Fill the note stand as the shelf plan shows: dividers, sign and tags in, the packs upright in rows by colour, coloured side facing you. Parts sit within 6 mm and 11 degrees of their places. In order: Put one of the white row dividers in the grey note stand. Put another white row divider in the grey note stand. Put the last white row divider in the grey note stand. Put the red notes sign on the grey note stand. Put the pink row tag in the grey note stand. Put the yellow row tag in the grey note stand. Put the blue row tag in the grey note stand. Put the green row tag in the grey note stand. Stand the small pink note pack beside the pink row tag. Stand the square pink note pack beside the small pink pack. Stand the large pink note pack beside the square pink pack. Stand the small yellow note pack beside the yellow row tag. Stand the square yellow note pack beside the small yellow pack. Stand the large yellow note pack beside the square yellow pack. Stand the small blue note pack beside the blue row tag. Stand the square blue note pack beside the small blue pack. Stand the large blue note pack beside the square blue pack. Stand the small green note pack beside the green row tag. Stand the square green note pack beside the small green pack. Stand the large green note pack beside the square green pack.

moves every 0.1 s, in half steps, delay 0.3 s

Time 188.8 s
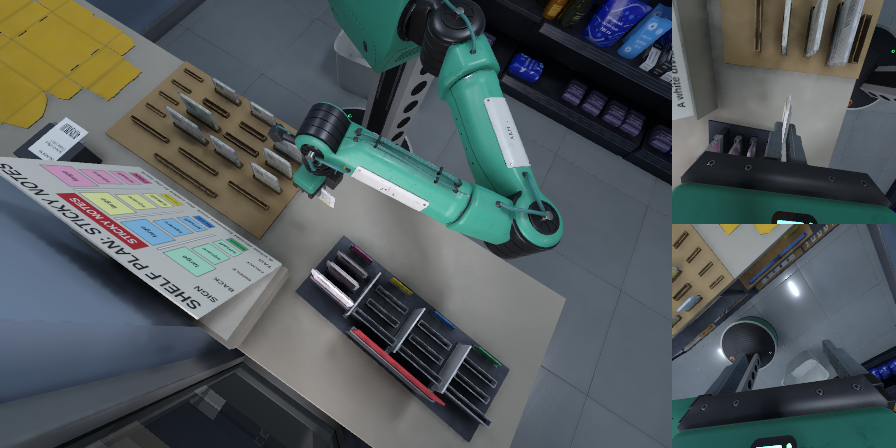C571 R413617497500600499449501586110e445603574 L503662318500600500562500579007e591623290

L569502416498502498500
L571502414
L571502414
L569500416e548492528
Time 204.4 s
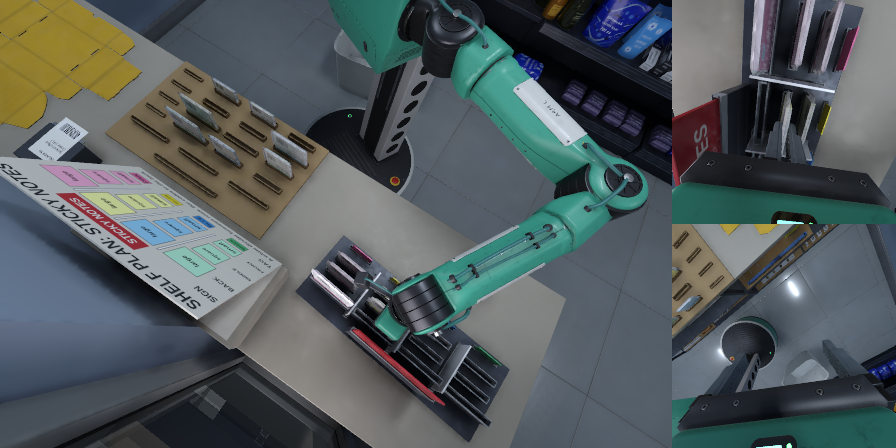C571 R413616496500600499449500586110e445603574 L540676256500600500564500577007e621616303

L502506502
L502498502
hold
hold
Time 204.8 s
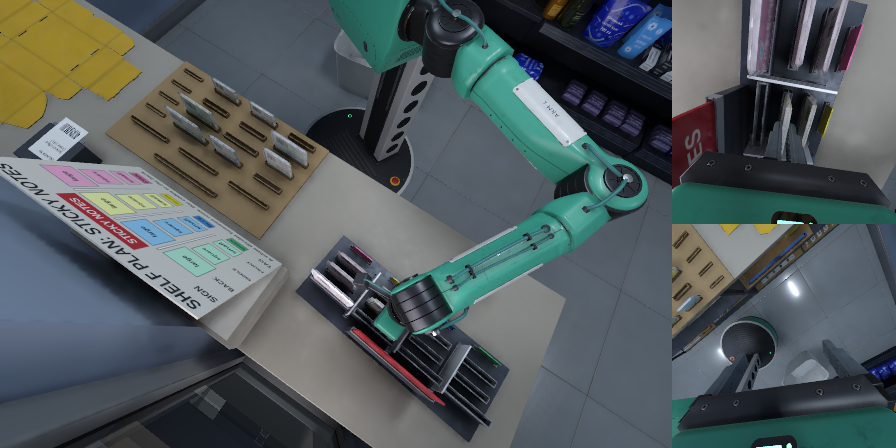C571 R413616497500600499449500586110e445603574 L540678256500600500564500577007e621616302

hold
hold
hold
L500498500500500500515
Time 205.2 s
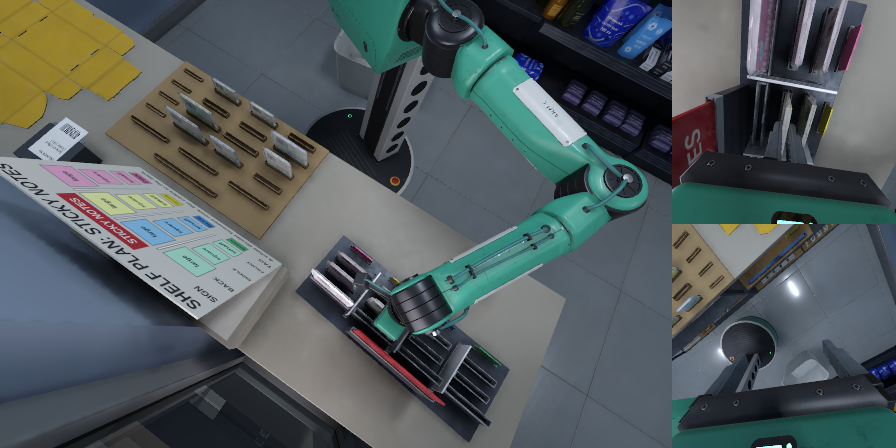C571 R413616496500600499449500586110e445603574 L540678256500600500564500577007e621616303

L500498500500500500509
hold
L502498502
L502492502
L502478502
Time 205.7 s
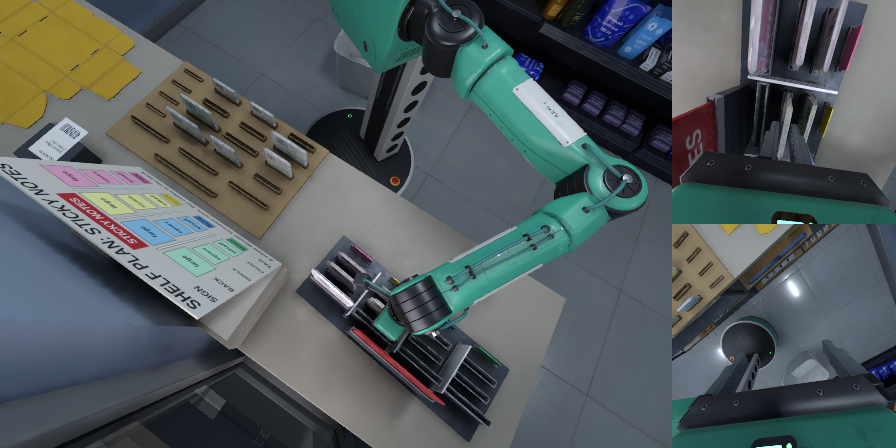C571 R413616496500600499449500586110e445603574 L540678256500600500564500577016e621616302

L496458506
L489442515
L474438530
L456444550
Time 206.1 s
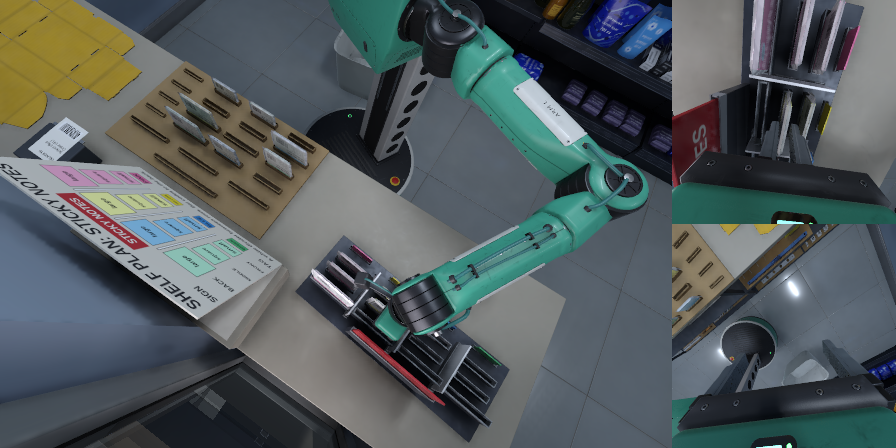C571 R413616496500600499449500586110e445603574 L540675256500600500564500577016e621616303

L441458565500500500508
L432478576
L426494582
L425502584
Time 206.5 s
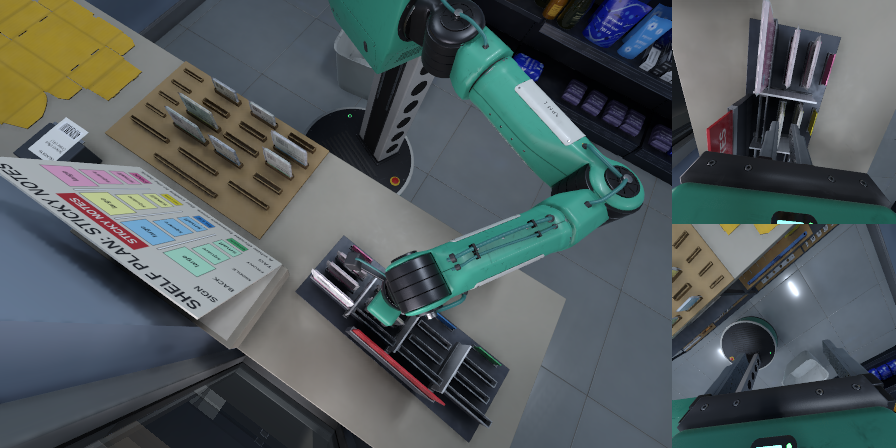C571 R413616496500600499449500586110e445603574 L533663264500600500564500577016e619616301

L425504584
L426504582502498500500
L426506582e429516472
L426506582500496500500e424514474
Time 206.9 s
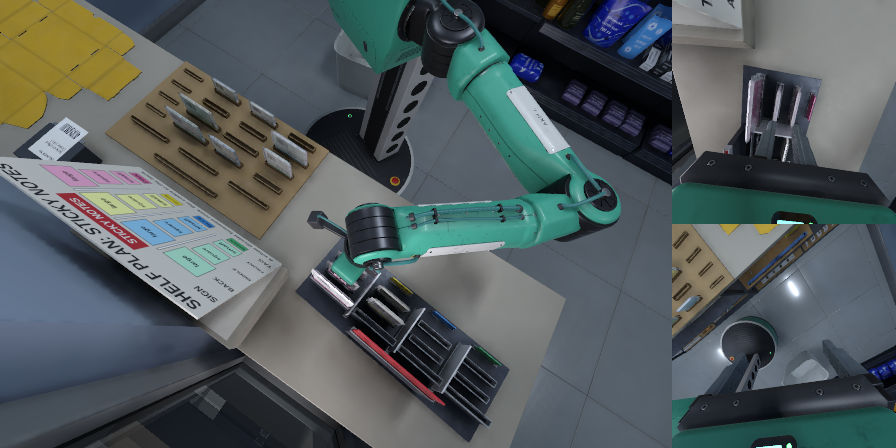C571 R413616496500600499449500586110e445603574 L518662281500600499564500577024e611619297

L426506582500496500500e416512475
L427508584500496500500e406518479
L426504582500496502500e402520484
L426506582502496502500e403518488
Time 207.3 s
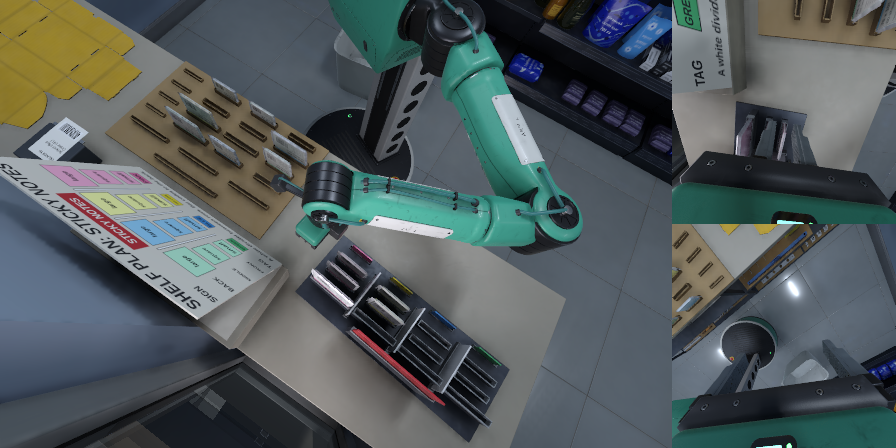C571 R413616496500600499449500586110e445603574 L502664298500600499562500578024e596622291

L426506582e397518492
L426506582500496500500e390514499
L426506582500496500500e388512505
L426506582500496502500
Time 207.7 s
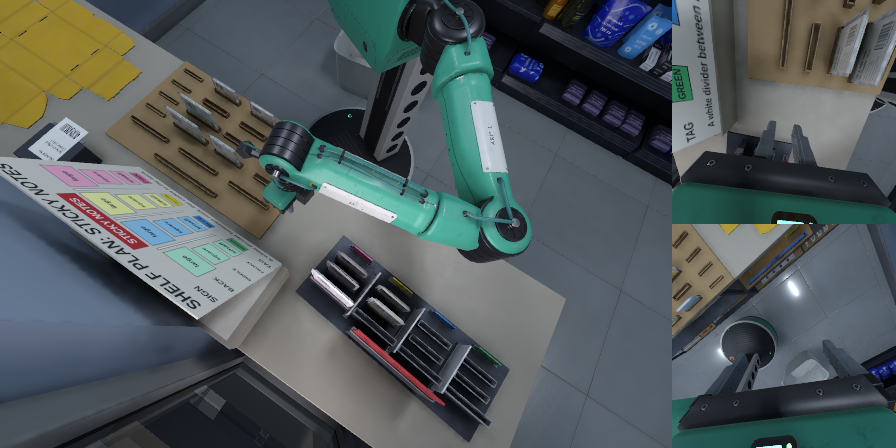C571 R413617497500600499449500586110e445603574 L486665316500600500560500580024e576626287

L427506584502496502500
L428506582
L426506580500498500500
L426506580
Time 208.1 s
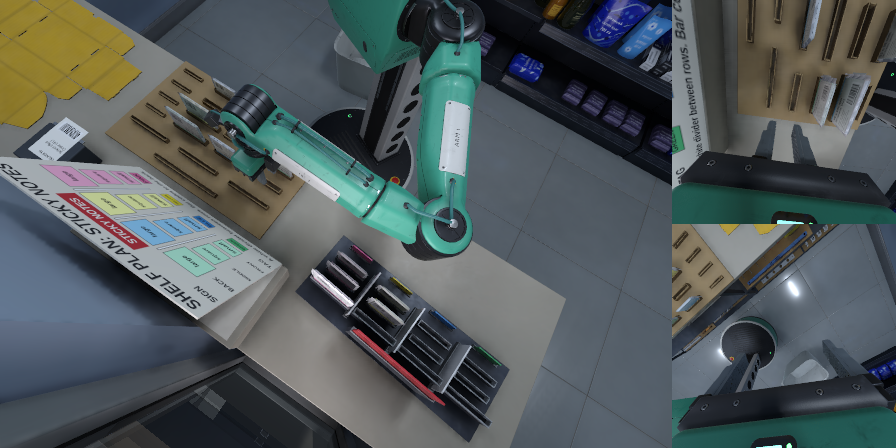C571 R413617497500600499449500586110e445603574 L470667333500600499558500582024e553629288

L426506582500498502500
L428506580e404504548
L426506580e404498554
L428506580e410500557
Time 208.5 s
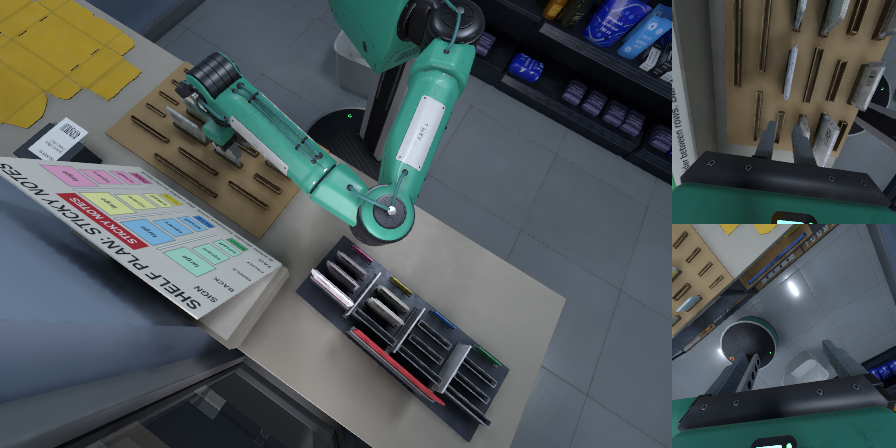C571 R413617497500600499449500586110e445603574 L454669351501600500557500582024e530631295

L428506580e413502563
L428504580e417498567
L430504578
L439504567
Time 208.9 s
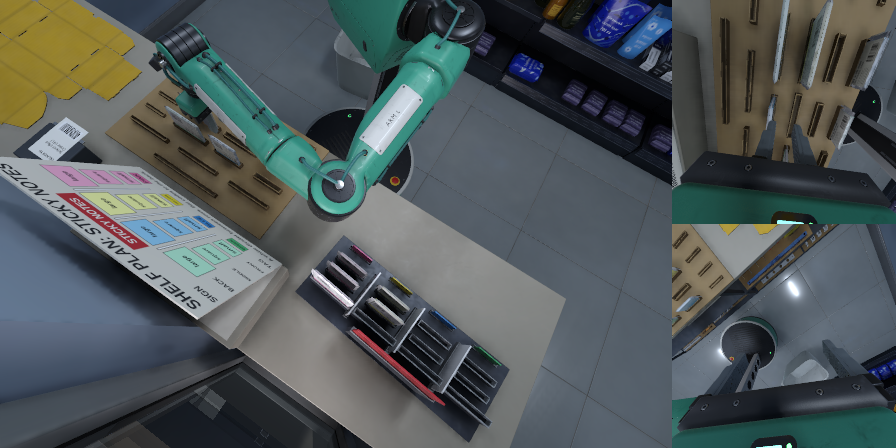C571 R413617497500600499449501586110e445603574 L438670368501600500556500583024e509632306

L454508552
L471514532
L485514517
L496506506
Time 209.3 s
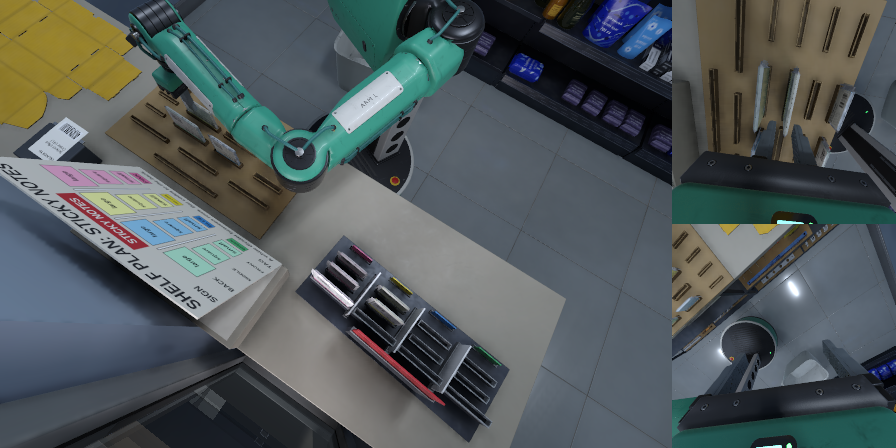C571 R413617497500600499449501586110e445603574 L423672384501600500556500583024e493631321

hold
hold
hold
hold
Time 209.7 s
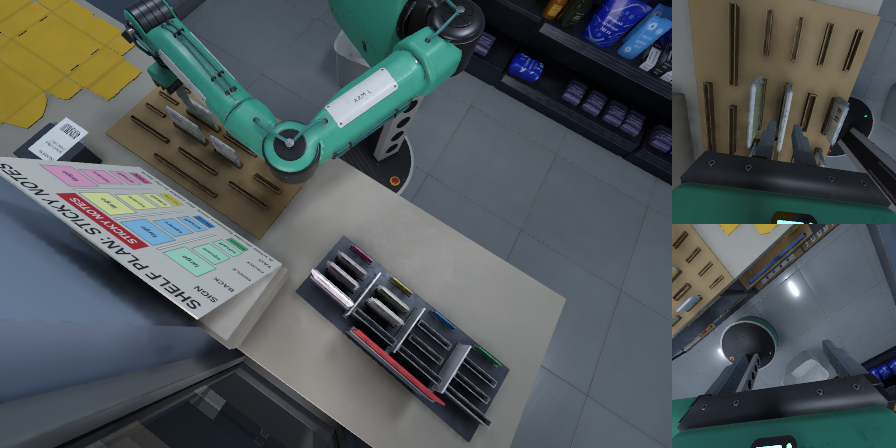C571 R413617497500600499449501586110e445603574 L420674387500600500556500583024e489632326

L504500498
hold
L504498498
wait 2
L502516500
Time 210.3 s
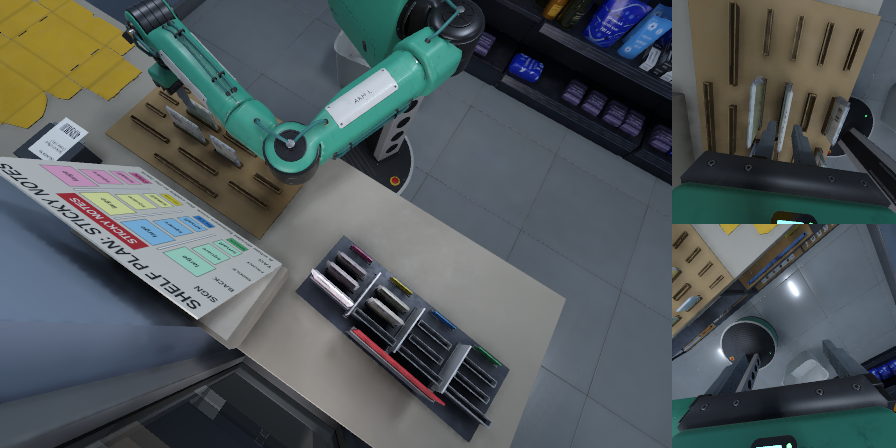C571 R413617497500600499449501586110e445603574 L420674387500600500556500583024e489633325

L500532502
L502534502
L502526500
L502514500
hold
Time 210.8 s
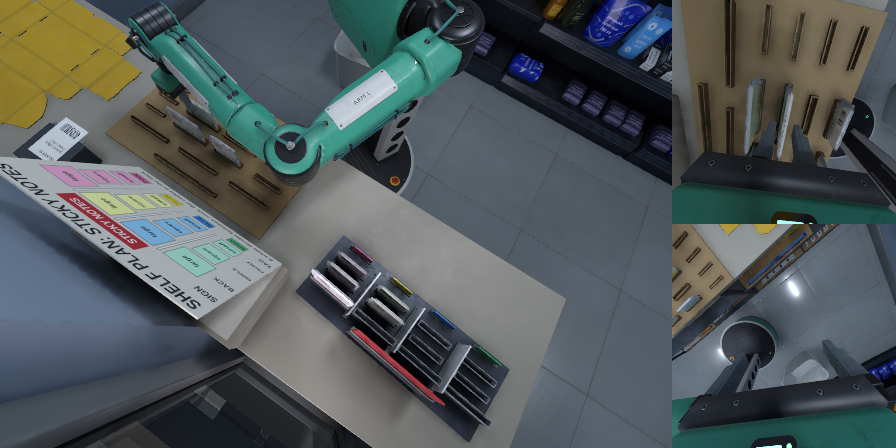C571 R413617497500600499449501586110e445603574 L420679387500600500556500583024e490634325

hold
L504498500500500500476
hold
hold
hold
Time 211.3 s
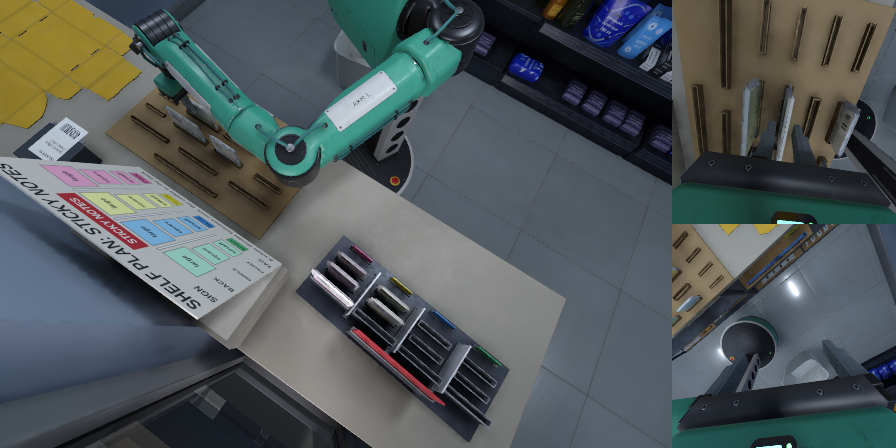C571 R413617497500600499449501586110e445603574 L420681388500600500556500583024e490636326

hold
hold
L502482500
L502466498
L506444496
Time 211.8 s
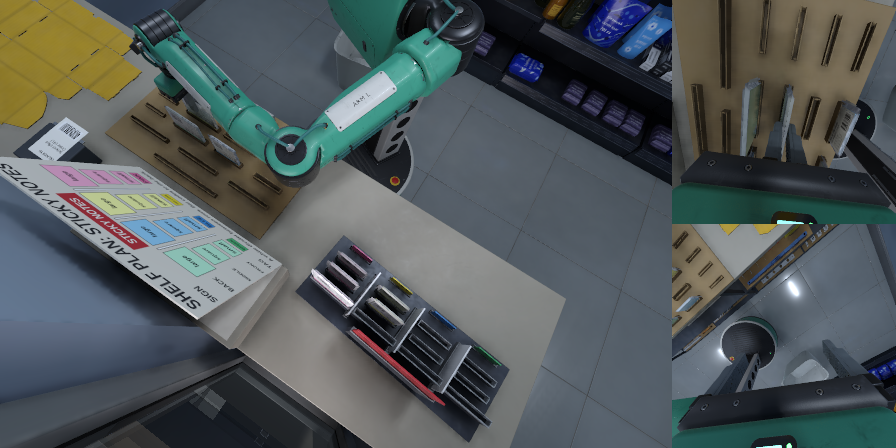C571 R413617497500600499449501586110e445603574 L420681388500600500556500583007e490636326

L511430489
L524416474e512452477
L539414457e529428458
L551424440e546434444
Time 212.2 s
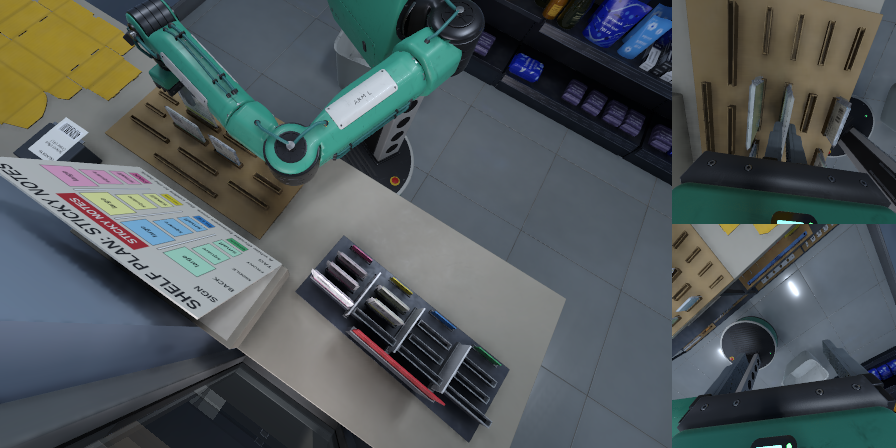C571 R413617497500600499449501586110e445603574 L421673387500600500556500583007e490634325

Re498502498 L560440429e559442439
L566462422e571456436
L571480416e581472435
L575490414500502498500
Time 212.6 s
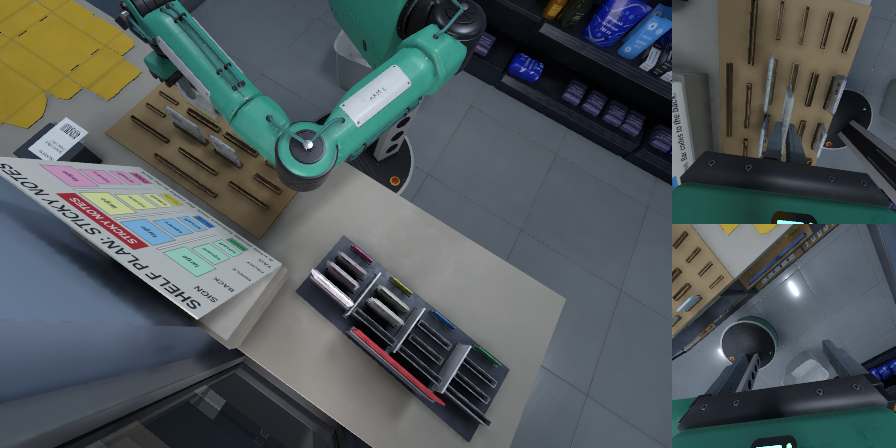C571 R413617497500600499449501586110e445603574 L429657377500600500556500583007e496621317

L573490414
L573490414500502500500
L573490414500504500500
L573490414
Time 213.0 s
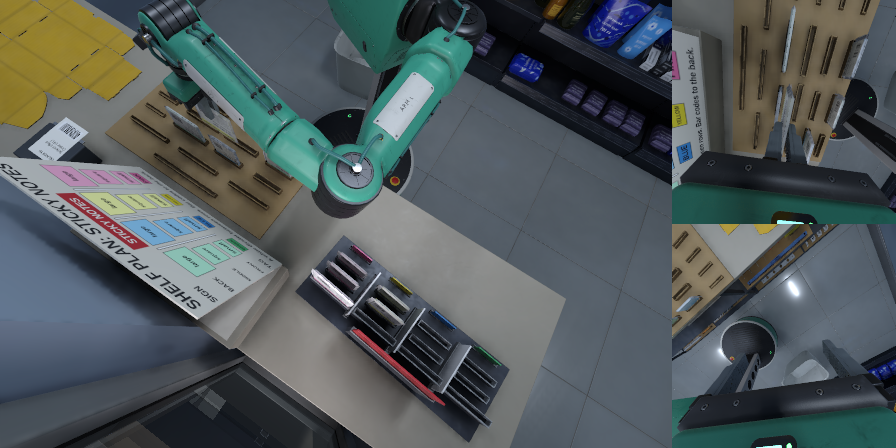C571 R413617497500600499449501586110e445603574 L443653359500600500557500582007e513615303

L573490414500502498500e596500466
L573490414500504498500e596496472
L573488414e597496478
L571488416500504500500
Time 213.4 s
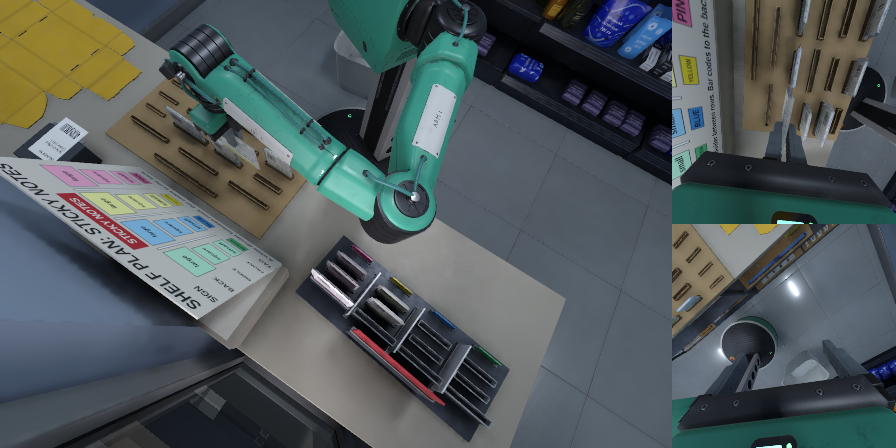C571 R413617497500600499449501586110e445603574 L458651341499600500559500581007e533616293

L573490414500504500500
L573490416500504500500
L573490416
L571490416498504500500e587496503
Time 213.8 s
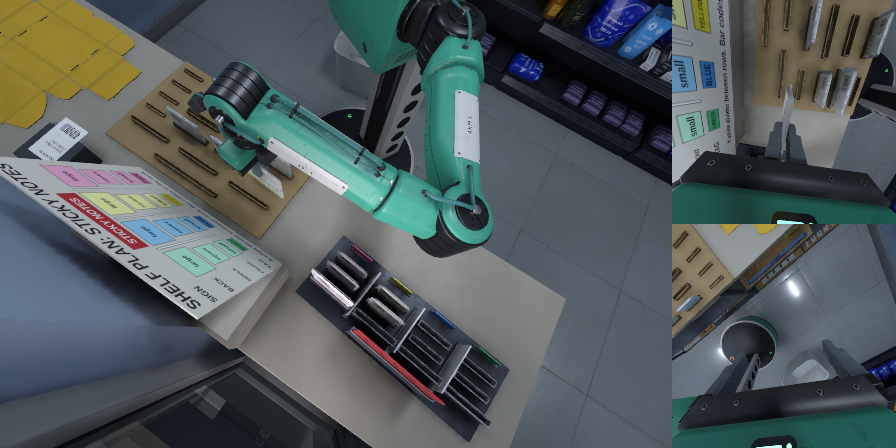C571 R413617497500600499449501586110e445604574 L473649323500600500561500579007e554616288

L571490414
L571488416498502500500
L573490416500502498500
L571492414
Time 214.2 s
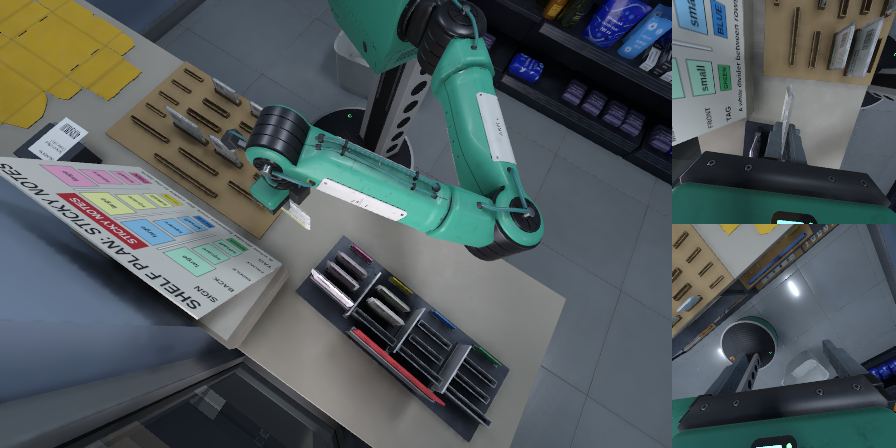C571 R413616496500600499449501586110e445603574 L488647304500600500563500578007e575616287

L571496416
L571496416498502500500
L571496416
L573496416
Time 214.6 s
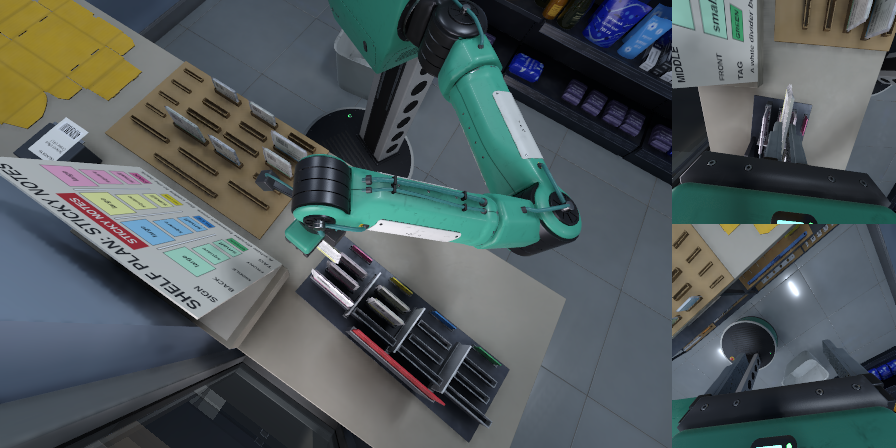C571 R413617496500600499449501586110e445603574 L503646286500600501564499577007e591617289

L572498418
L571500416
L568504420
L559512431
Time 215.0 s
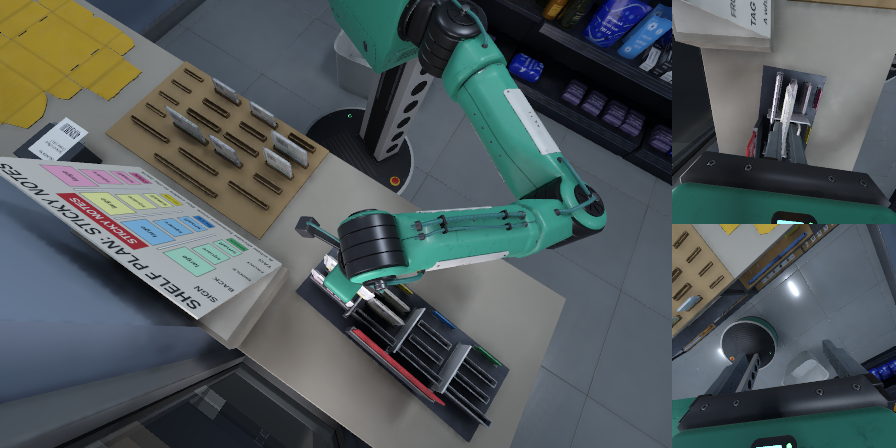C571 R413616496500600499449500586110e445603574 L518645268500600500565500576007e602617293

L546524448
L529544468
L517558485
L506556496
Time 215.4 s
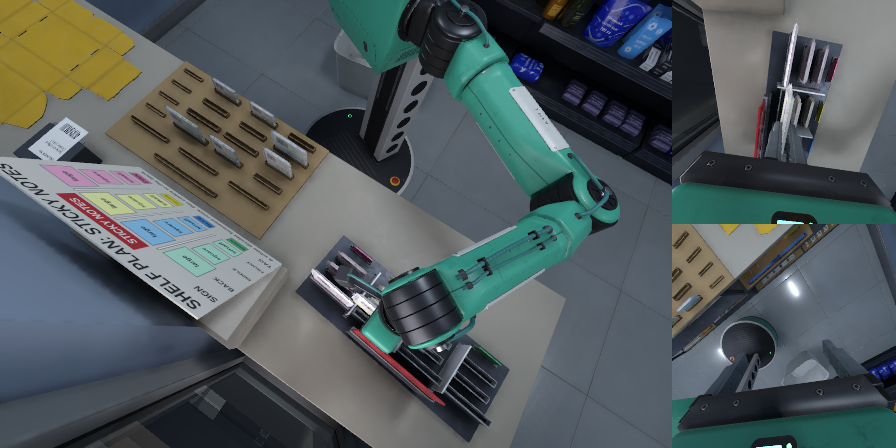C571 R413616496500600499449500586110e445603574 L531648252500600501565500576007e609617296

L502544502
L500524502
hold
hold
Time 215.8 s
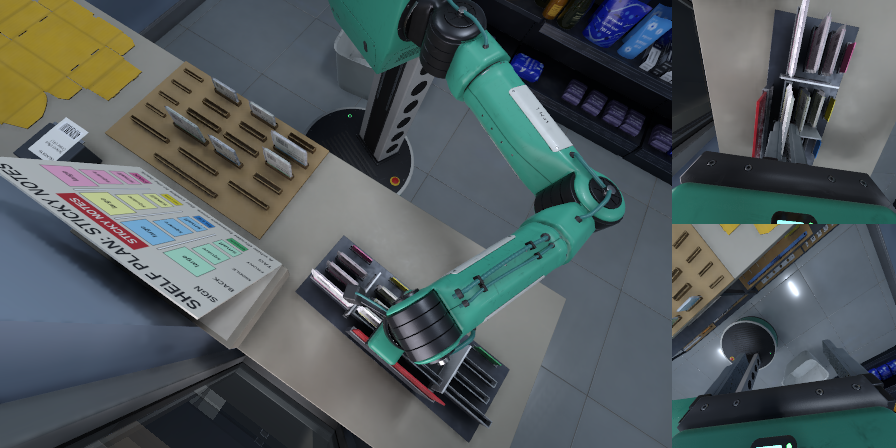C571 R413616496500600499449500586110e445603574 L534659248500600500565500576007e612618297

hold
hold
hold
L500496506
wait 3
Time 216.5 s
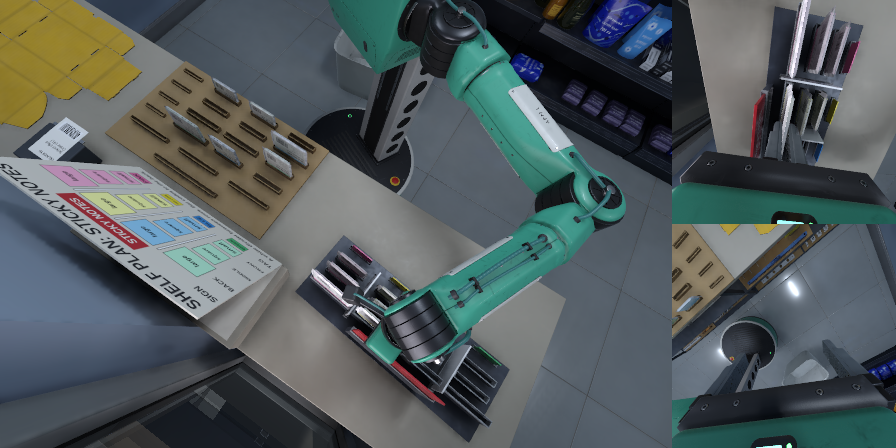C571 R413616496500600499449500586110e445603574 L534661248500600500565500576007e612618297

hold
hold
L500498502
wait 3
L502500502
L502504502
L502506502
L502508502
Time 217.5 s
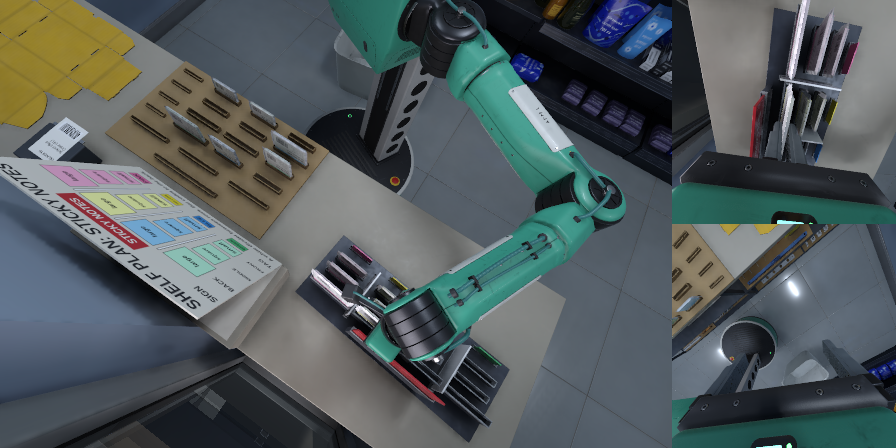C571 R413616496500600499449500586110e445603574 L533661249500600500565500576007e612618297

L502508502
L502510502
L500510502
L500510502
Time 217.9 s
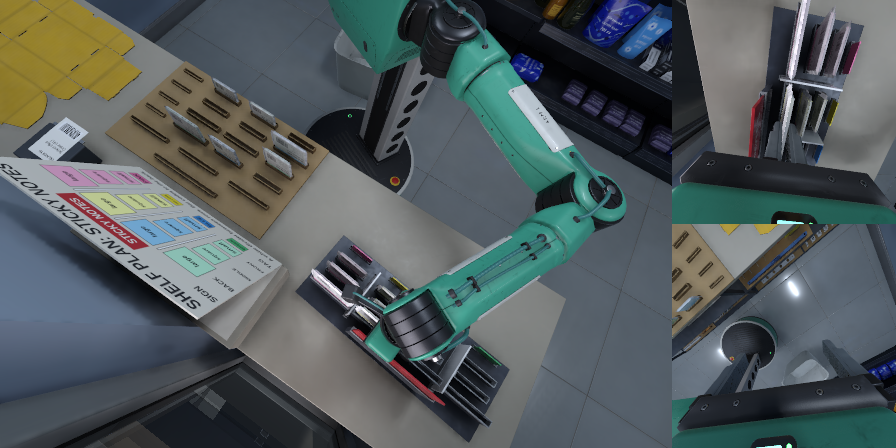C571 R413616496500600499449500586110e445603574 L533663249500600500565500576007e613618298

L500508502
L502508502
L502508502
L502510502
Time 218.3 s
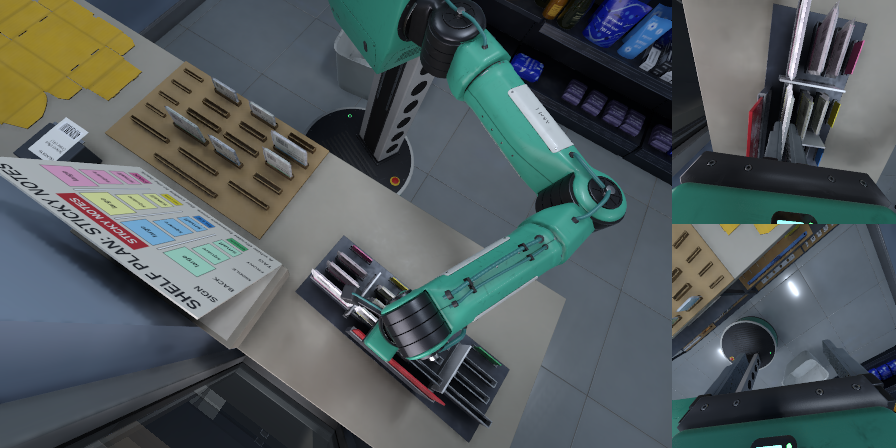C571 R413616496500600499449500586110e445603574 L533665249500600500565500576007e613618298

L500510502
L500508502
L502508502
L502510502
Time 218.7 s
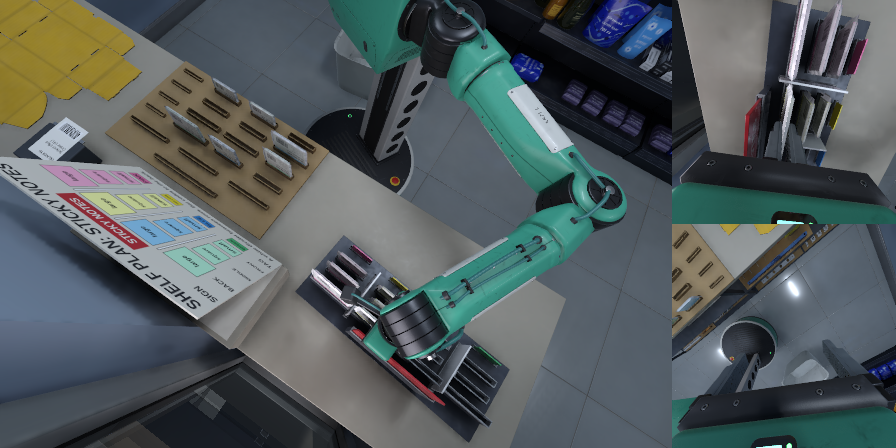C571 R413616496500600499449500586110e445603574 L533668249500600500565500576007e613618298

L502510502
L500510502
L500510500
hold
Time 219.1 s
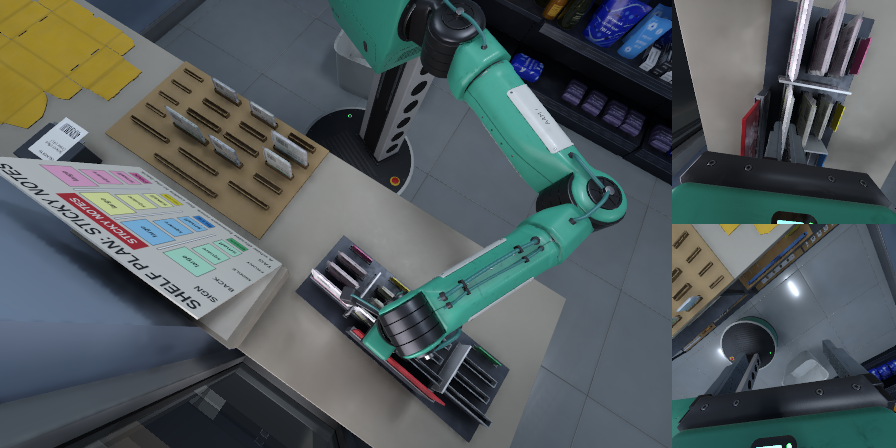C571 R413616496500600499449500586110e445603574 L534670249500600500565500576007e613618298

L502498502
hold
hold
hold
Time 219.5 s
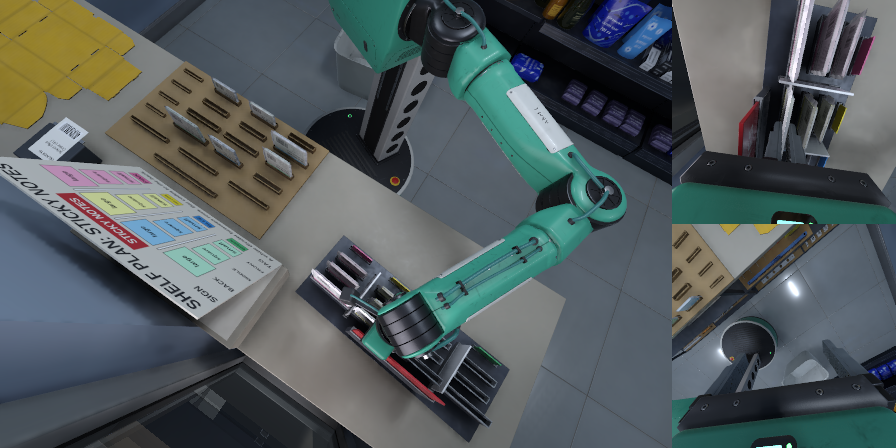C571 R413616497500600499449501586110e445603574 L533672249500600500565500576007e613618298

hold
hold
L500498500500498500514
L500498500500498500509
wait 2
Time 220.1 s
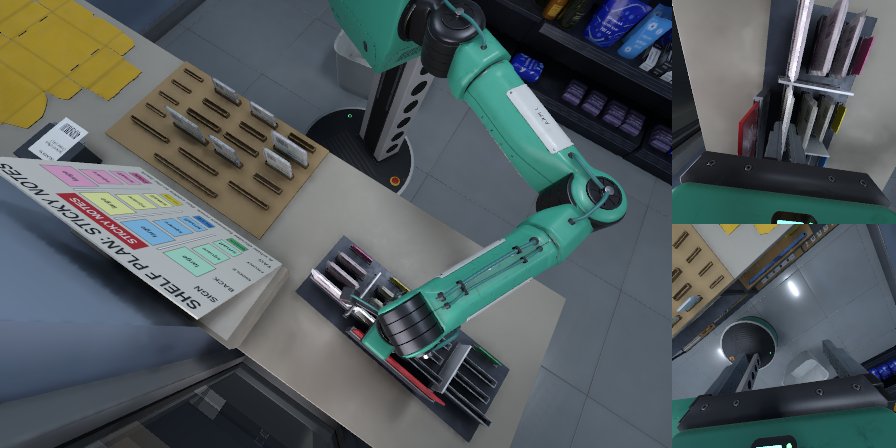C571 R413616496500600499449500586110e445603574 L533672249500600500565500576007e613618298

L502488502
L502474502
L499458508
L491446517
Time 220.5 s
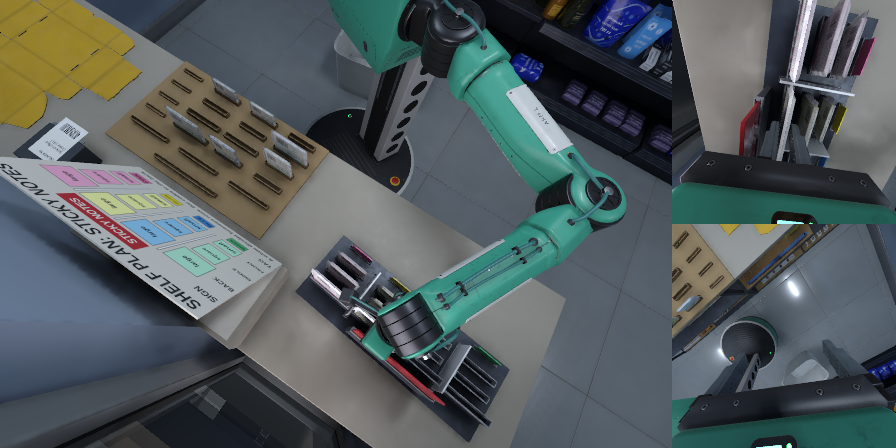C571 R413616496500600499449500586110e445603574 L533672249500600500564500577016e613618298

L477446538
L459458565
L447476587500500500508
L441490595
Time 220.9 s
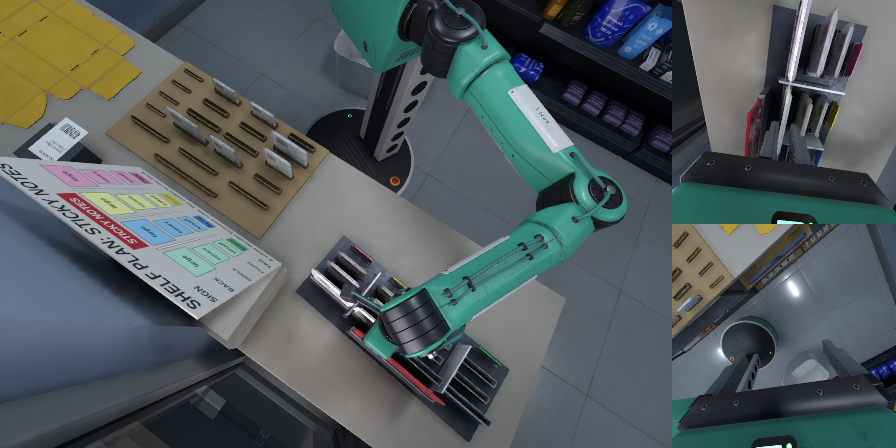C571 R413616496500600499449500586110e445603574 L533664250500600500564500577016e613618298

L440500599
L440506601
L440508601
L440508599502498500500
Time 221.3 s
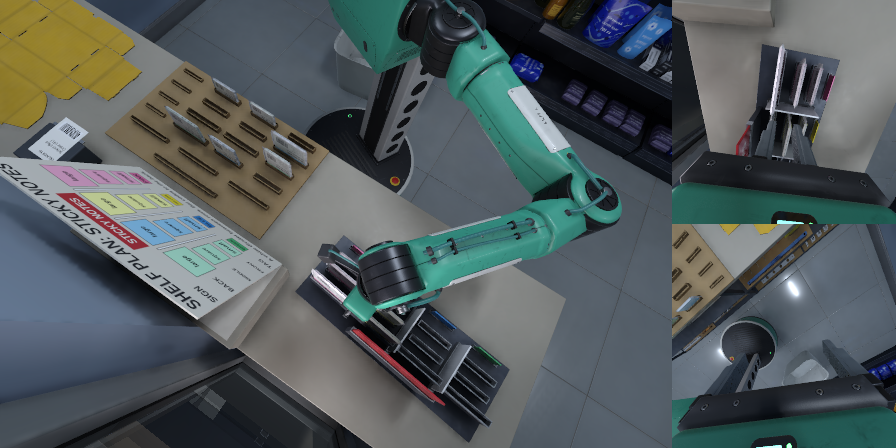C571 R413616496500600499449500586110e445603574 L522658266500600500564500577024e610618296

L440510599e444506478
L442510597502496500500e436504479
L440508599
L440510599500496502500
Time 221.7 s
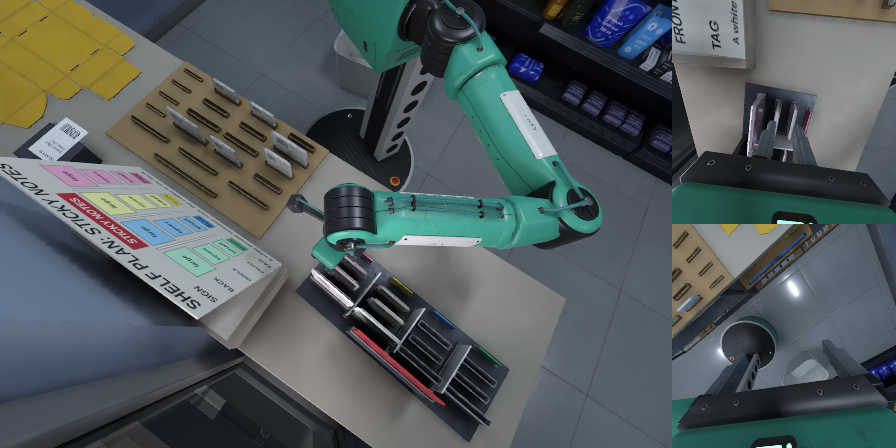C571 R413616496500600499449500586110e445603574 L510660287500600500563500577024e601620293

L442510599
L442510597502496500500
L442510597502496500500
L440510599e393510497
